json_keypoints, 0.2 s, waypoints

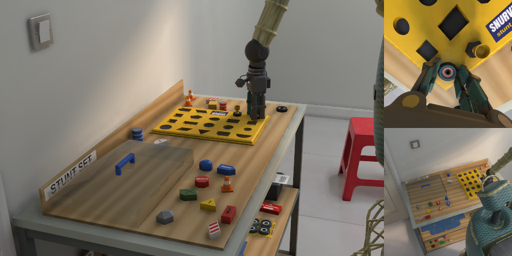R 584 -353 843, 0 0 -100, 44 -90 0, 41. Camera 295 1398 1512, 27 -88 -38, -96 -28 -3
{"arm": {"points": [584.0, -353.2, 963.0, 570.5, -325.3, 843.1, 597.7, -380.4, 843.0]}}

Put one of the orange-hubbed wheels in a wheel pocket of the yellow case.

{"arm": {"points": [584.0, -353.0, 962.8, 567.4, -318.4, 842.9, 601.3, -386.9, 842.8]}}
